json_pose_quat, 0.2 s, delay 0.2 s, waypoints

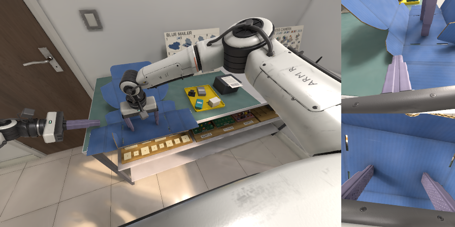R 493 1 868, 10 0 -99, -1 100 0, 109. L 558 215 890, 19 -88 -43, -98 -21 0, 0. Base. Head -17 49. Camera 143 -23 1325, 63 -20 -75, -30 -95 0
{"right": {"position": [0.493, 0.001, 0.868], "rotation": [0.050, -0.003, 0.999, 0.000], "gripper": 0.109}, "left": {"position": [0.558, 0.215, 0.890], "rotation": [0.336, 0.657, -0.532, 0.415], "gripper": 0.000}, "base": [0.000, 0.000, 0.000], "head": [-0.302, 0.849]}

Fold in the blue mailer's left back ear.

{"right": {"position": [0.489, 0.001, 0.856], "rotation": [0.051, -0.004, 0.999, -0.003], "gripper": 0.110}, "left": {"position": [0.598, 0.164, 0.877], "rotation": [0.338, 0.652, -0.541, 0.408]}, "base": [0.000, 0.001, 0.000], "head": [-0.300, 0.849]}
